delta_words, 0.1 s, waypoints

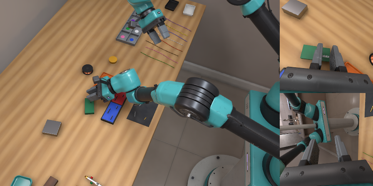R 138 788 844, 53 51 -67, -58 80 15, 40. L -147 1020 712, -85 52 -9, -12 -1 99, 20. Camera 1079, 5 81 58, 100 -6 0

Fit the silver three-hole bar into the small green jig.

R down 1 tipleft 1 L left 3 down 1 near 1 tipnear 1 cw 1 close 4
